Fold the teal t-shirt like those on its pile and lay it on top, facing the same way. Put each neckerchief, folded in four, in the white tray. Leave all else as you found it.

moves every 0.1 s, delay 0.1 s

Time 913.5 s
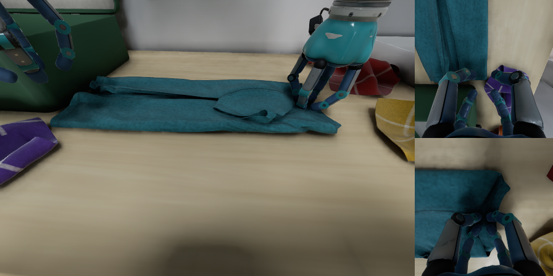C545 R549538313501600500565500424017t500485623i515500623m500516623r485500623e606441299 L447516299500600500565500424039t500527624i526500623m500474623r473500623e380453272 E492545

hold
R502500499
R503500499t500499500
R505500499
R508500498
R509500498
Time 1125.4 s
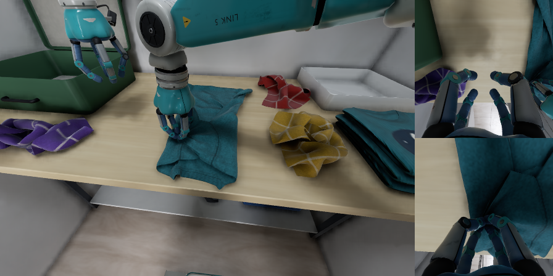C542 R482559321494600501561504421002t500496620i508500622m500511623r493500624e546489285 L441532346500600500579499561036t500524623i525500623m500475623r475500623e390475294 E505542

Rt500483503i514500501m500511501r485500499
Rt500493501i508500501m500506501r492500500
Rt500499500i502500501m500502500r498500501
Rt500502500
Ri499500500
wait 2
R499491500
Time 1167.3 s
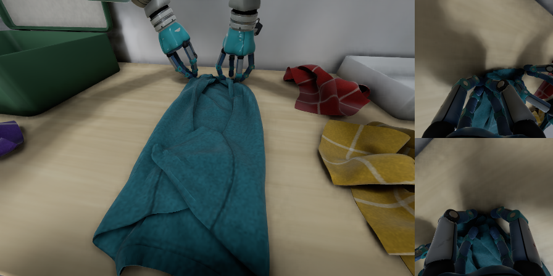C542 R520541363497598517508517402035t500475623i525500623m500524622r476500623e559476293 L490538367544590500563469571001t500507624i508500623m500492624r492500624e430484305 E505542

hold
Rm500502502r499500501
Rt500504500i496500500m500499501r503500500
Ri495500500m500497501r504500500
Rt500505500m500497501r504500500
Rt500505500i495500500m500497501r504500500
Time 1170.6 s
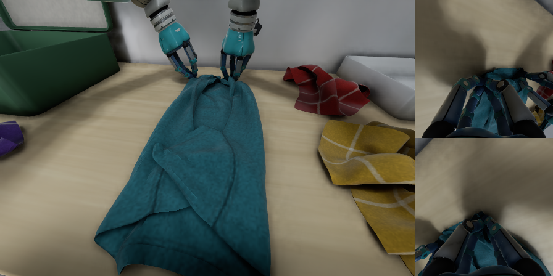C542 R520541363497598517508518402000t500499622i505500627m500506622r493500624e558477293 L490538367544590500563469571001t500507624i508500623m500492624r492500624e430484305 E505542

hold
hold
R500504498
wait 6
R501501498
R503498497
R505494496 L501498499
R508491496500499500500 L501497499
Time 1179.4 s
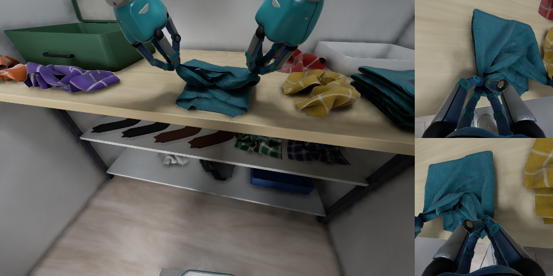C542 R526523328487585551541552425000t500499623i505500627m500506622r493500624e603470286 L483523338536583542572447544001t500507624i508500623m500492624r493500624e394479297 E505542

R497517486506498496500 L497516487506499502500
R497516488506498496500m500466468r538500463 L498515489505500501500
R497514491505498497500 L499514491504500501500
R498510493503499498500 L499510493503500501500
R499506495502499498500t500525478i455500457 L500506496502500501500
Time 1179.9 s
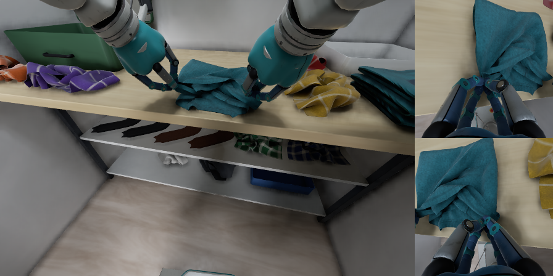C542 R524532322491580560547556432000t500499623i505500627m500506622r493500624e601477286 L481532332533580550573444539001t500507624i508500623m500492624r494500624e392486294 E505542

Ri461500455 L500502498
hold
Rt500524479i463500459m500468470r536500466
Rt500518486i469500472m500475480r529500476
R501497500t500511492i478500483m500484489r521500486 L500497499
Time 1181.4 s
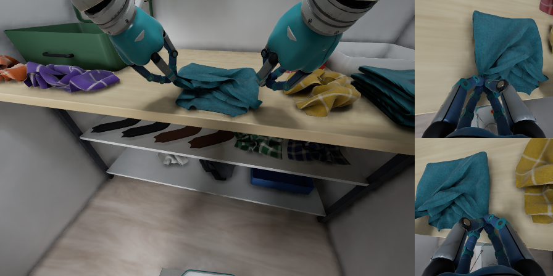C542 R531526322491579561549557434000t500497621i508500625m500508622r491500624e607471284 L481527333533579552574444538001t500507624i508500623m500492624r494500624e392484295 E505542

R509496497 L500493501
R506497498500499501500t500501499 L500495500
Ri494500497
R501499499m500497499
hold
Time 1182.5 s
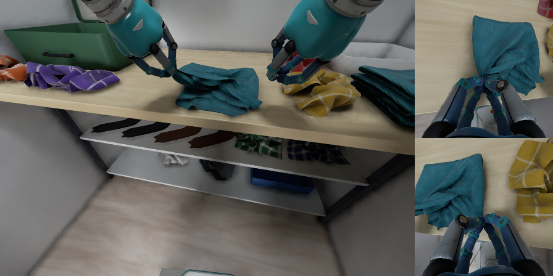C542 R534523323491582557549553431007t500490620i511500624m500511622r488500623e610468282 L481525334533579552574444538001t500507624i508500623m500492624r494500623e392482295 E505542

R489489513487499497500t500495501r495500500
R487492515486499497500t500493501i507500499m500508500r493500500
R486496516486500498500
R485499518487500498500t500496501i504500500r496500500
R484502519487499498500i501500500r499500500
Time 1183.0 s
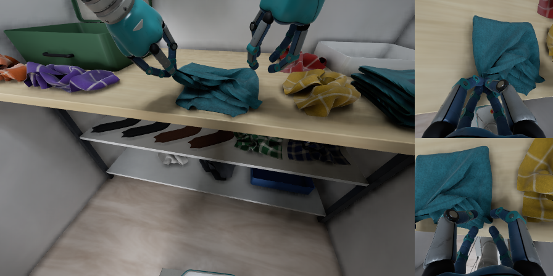C542 R528519330494594534552532421035t500475622i525500624m500523623r475500624e600463288 L481525334533579552574444538001t500507624i508500623m500492624r494500623e392482295 E505542

R483504519488499498500
R484507518489499498500t500501500m500500501
R486507516491499499500m500499500
R489506512494500499500i499500499m500499500
R493503508496500499500r501500499
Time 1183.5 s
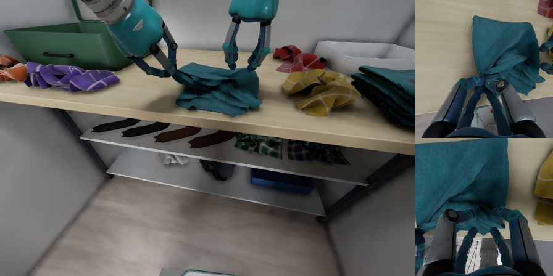C542 R520523340497599512554512417037t500475623i526500624m500526623r474500624e582465293 L481525334533579552574444538001t500507624i508500623m500492624r494500623e392482295 E505542

R497501503
Rt500500501r501500500
hold
hold
R500501499i501500500m500501500r499500500
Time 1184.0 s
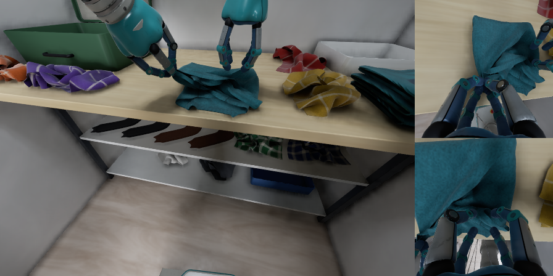C542 R518524342498600508554508416037t500475623i525500623m500525623r475500623e577466294 L481525334533579552574444538001t500507624i508500623m500492624r494500623e392482295 E505542

R499503499
R498506499
R498509499
R499511499
R499511499
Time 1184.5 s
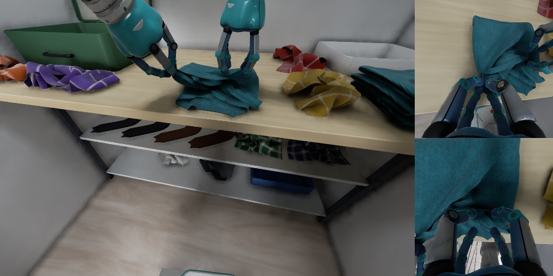C542 R517528342498600508554508416038t500475624i526500623m500526623r474500623e576468294 L481525334533579552574444538001t500507624i508500623m500492624r494500623e392482295 E505542

R499511499
R499510499
R500507499
R500504499
R500502500
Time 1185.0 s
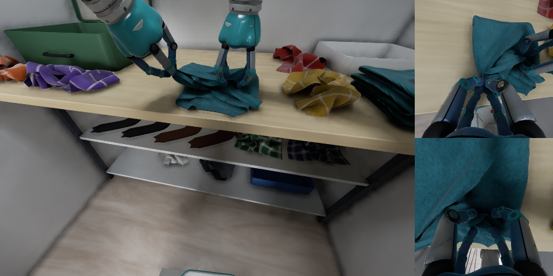C542 R517534342498600508554508416038t500475624i526500623m500526623r474500623e575471294 L481525334533579552574444538001t500507624i508500623m500492624r494500623e392482295 E505542

hold
hold
hold
Rt500506500i495500500m500495500r505500500
R500498499
Rt500506500i495500500m500495500r505500500
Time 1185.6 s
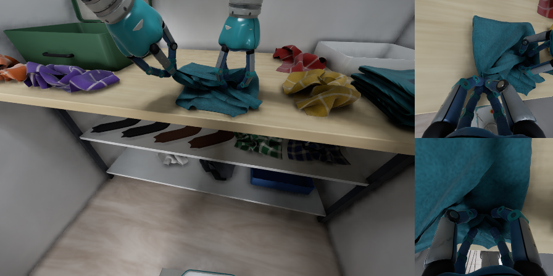C542 R517535342498600508554508416036t500476624i525500623m500525623r475500623e575472294 L481525334533579552574444538001t500507624i508500623m500492624r494500623e392482295 E505542

Rt500506500i495500500m500495500r506500500
Rt500506500i495500500m500495500r506500500
Rt500506500i495500500m500495500r506500500
Rt500506500i495500500m500495500r506500500
Rt500506500i495500500m500495500r506500500
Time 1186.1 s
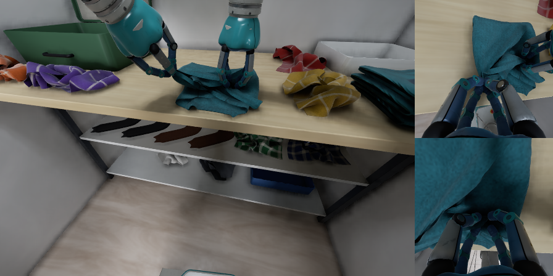C542 R517535342498600508554508416018t500486624i518500623m500518623r483500624e575472294 L481525334533579552574444538001t500507624i508500623m500492624r494500623e392482295 E505542

Rt500506500i495500500m500495500r506500500
Rt500506500i495500500m500494500r506500500
Rt500507499i494500500m500494500r507500499
Rt500508499i494500500m500494500r508500499
Rt500505498i494500499m500494499r510500499
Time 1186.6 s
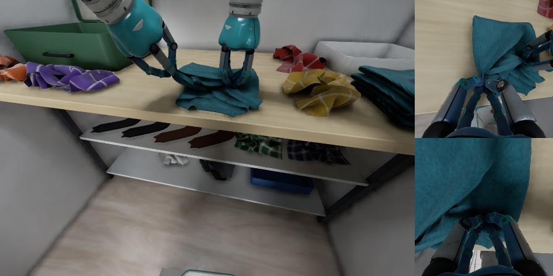C542 R517535342498600508554508416005t500492625i511500624m500510624r489500625e575472294 L481525334533579552574444538001t500507624i508500623m500492624r494500623e392482295 E505542

Rt500504497i493500499m500493500r504500497
Ri492500501m500492501r504500497
Ri491500501m500491500
Ri489500498m500491498r507500497
Rt500515491i478500484m500478484r522500487
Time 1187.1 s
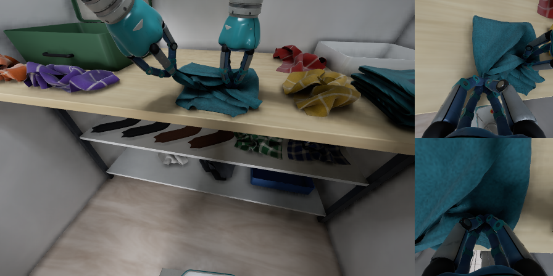C542 R517535342498600508554508416001t500493625i508500628m500507628r489500625e575472294 L481525334533579552574444538001t500507624i508500623m500492624r494500623e392482295 E505542

Rt500525482i466500467m500465468r535500473
Rt500531475i460500455m500459455r541500461
Rt500530476i463500460m500461459
hold
R500499499i463500462m500462461r539500464
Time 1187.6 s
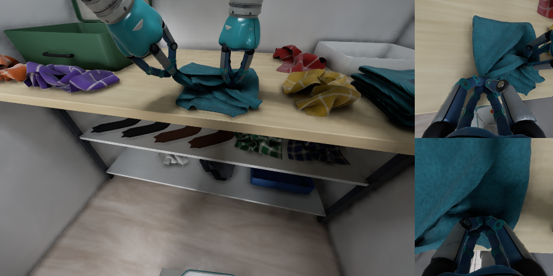C542 R517534342497600508554508416000t500493624i504500624m500504625r492500624e575472294 L481525334533579552574444538001t500507624i508500623m500492624r494500623e392482295 E505542

hold
Rm500461460
Ri462500461
hold
hold
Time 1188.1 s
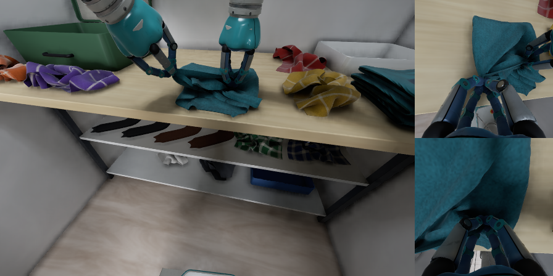C542 R517535342498600508554508416000t500493625i505500624m500505625r492500623e575472294 L481525334533579552574444538001t500507624i508500623m500492624r494500623e392482295 E505542

R501498500
R501496499501500500500
R500493498502500500500 L500497500
R500490496504500501500 L500496500499500501500
R500488495506500501500 L500496501498500501500
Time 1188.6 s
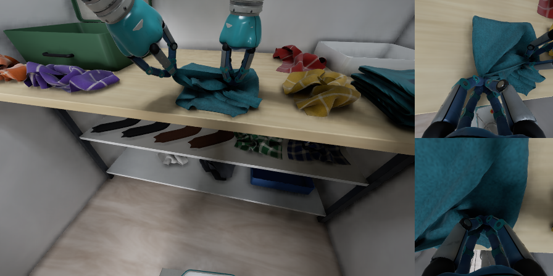C542 R517533342498600510554509417000t500493625i505500624m500505625r492500623e576471294 L481524334533579552574444538001t500507624i508500623m500492624r494500623e392482295 E505542

R502486494507500501500 L501496501498500501500
R502486492508500501500 L501495501
R502486491509500502500 L501495501499500501500
R503487490509500501500 L500495501498500501500
R504489490509500501500 L500496501498500501500
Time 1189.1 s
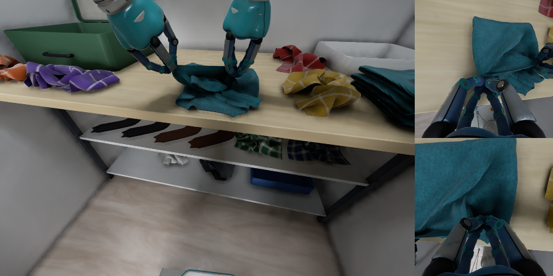C542 R518527339495597524554523419000t500493625i505500624m500505625r492500623e584467293 L481523335531581549575447540001t500507624i508500623m500492624r494500623e393480296 E505542

R504491490508500501500 L500496501499500501500
R504493491506500501500 L500496501499500501500
R503494493504500501500
L500498500
R500498499501500500500
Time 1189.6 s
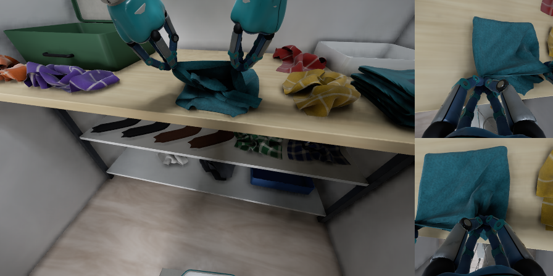C542 R520523335493593536553534423000t500493625i505500624m500505625r493500623e591464291 L481522336530583547576449541001t500507624i508500623m500492624r494500623e394479297 E505542

hold
R500499499
hold
hold
hold
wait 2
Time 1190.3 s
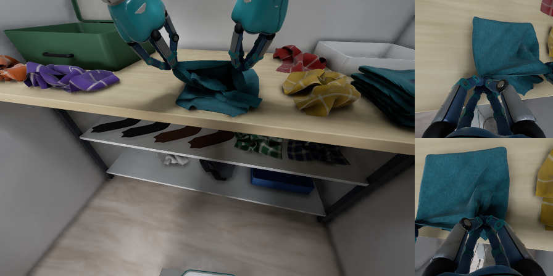C542 R520523335493593537553535423000t500493625i505500624m500505625r492500623e591464291 L482522336530583547576449541001t500507624i508500623m500492624r494500623e394479297 E505542

hold
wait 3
Rt500530475
hold
hold
Rr538500465
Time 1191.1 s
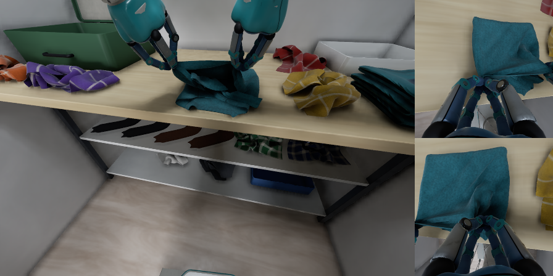C542 R520523335493593537553535423000t500494624i505500624m500505625r493500623e591464291 L482522336530583547576449541001t500507624i508500623m500492624r494500623e394479297 E505542

hold
hold
hold
hold
hold
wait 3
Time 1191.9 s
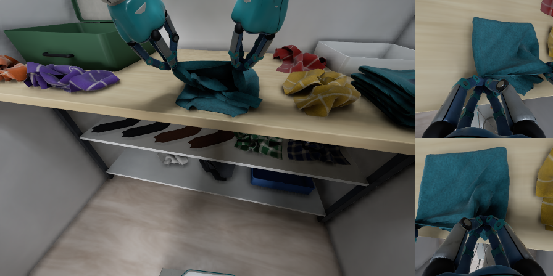C542 R520523335493593537553535423000t500493624i505500624m500505625r493500623e591464291 L482522336530583547576449541001t500507624i508500623m500492624r494500623e394479297 E505542

hold
hold
hold
hold
hold
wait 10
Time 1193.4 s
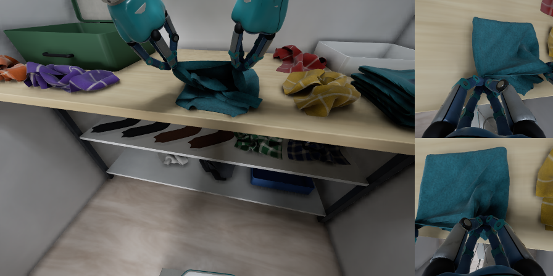C542 R520523335493593537553535423000t500493624i505500624m500505625r493500623e591464291 L482522336530583547576449541001t500507624i508500623m500492624r494500623e394479297 E505542

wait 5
R499495499 L500495500500500501500
R499491499 L500492502499500501500
R498487499501500500500 L499488504498500501500
R498484500502500500500 L499484506497500501500
R497482500502500500500 L498482508497500502500
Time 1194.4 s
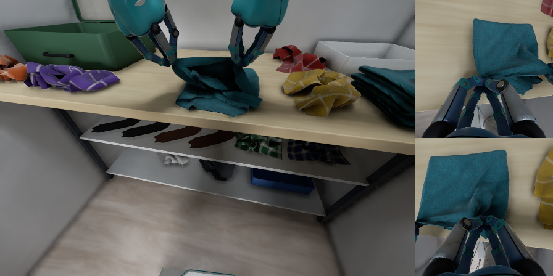C542 R519520335493592538553535423000t500494624i505500624m500505625r493500623e591463291 L481519337529584546577451542001t500507624i508500623m500492624r494500623e395477298 E505542

R497481499 L498482509497500502500
R496481500501500500500 L498482510497500502500
R496481502 L497482510497500502500
R496482505499500500500 L497483511496500503500
R497483508 L497483512496500503500
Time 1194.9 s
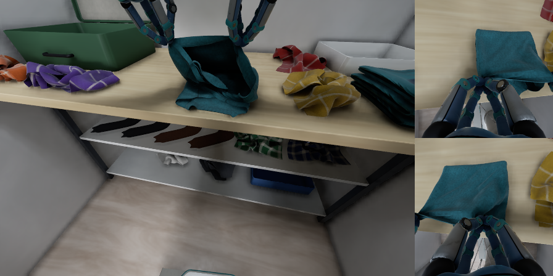C542 R517510336493591540553537424000t500493624i505500624m500505625r493500623e590458291 L480510343526588540578456544001t500507624i508500623m500492624r494500623e397470300 E505542

R497485510499500500500 L497485512497499502500
R497487510499500500500 L497487511497499502500
R498489509499500500500 L497490509
R499492506 L498492506499500501500
R499495503 L499495503
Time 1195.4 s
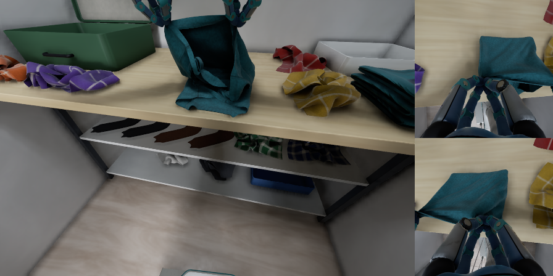C542 R516503341493593537553535423000t500493624i505500624m500505625r493500623e586454292 L479504349522591535580463548001t500507624i508500623m500492624r494500623e401465302 E505542

hold
hold
hold
hold
hold
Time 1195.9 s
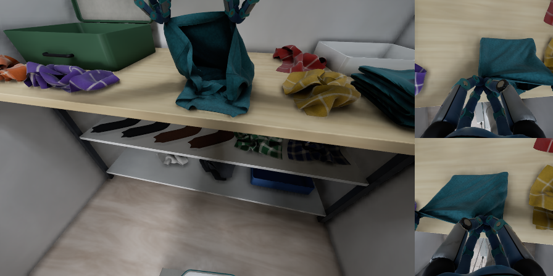C542 R516503342493593537553535423000t500493624i505500624m500505625r493500623e585454292 L479503350522591534580463548001t500507624i508500623m500492624r494500623e402465302 E505542

hold
hold
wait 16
R503496499499500500500 L503496499498500500500
R506494500497500500500 L506494500497500501500
R510491502496500501500 L510491501496501501500
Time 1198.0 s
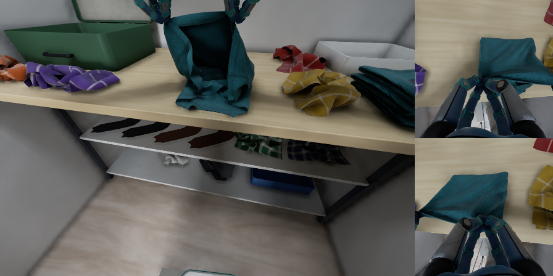C542 R516502342493593537553534423000t500493625i505500624m500505625r493500623e585454292 L479502350522592533580464548001t500507624i508500623m500492624r494500623e403465302 E505542

R512489502496500501500 L513489502494501501500
R514488502496500501500 L514488502494500502500
R513488502495499501500 L513489502494500502500
R510491501496499500500 L510491501495500501500
R507493500497500500500 L507492501497500501500
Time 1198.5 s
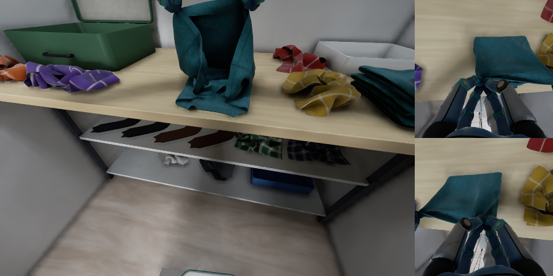C542 R522497344491595529553529420000t500493625i505500624m500505625r493500623e589452291 L485498351519595523581471551001t500507624i508500623m500492624r494500623e412461305 E505542

R504495500 L504495500
hold
L500499499500500500500
hold
hold
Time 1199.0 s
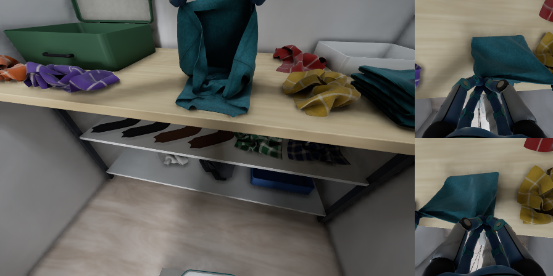C542 R524496344491596526553527419000t500493625i505500624m500505625r493500622e589452290 L488496352518596520582474551001t500507624i508500623m500492624r494500623e416460306 E505542

B503500500
B511500499
B523500498
B535500496
B544500494
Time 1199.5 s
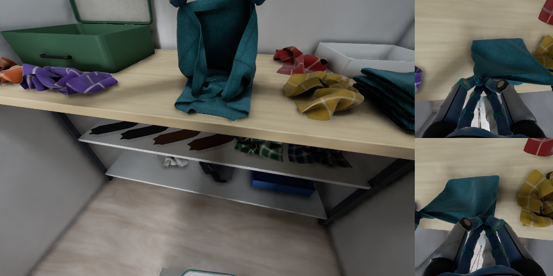C542 R524496344492596527553527420000t500493625i505500624m500505625r493500622e589452291 L488496352518596521582473551001t500507624i508500623m500492624r494500623e416460307 E505542

B552499493
B559499493
B562499495
B563498495
B562498496
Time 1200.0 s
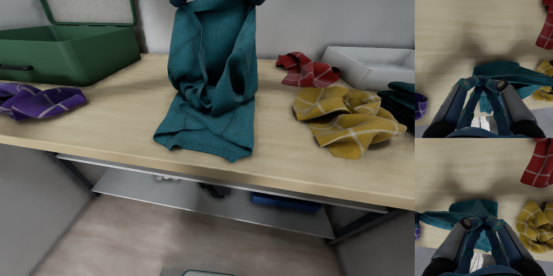C542 R524496344492596526553527419000t500493625i505500624m500505625r493500622e589452290 L488496352518596520582473551001t500507624i508500623m500492624r494500623e416460306 E505542

B557498500
B550498502
L499497497500500500500 B542498502
B531498503
L500498498 B518498506
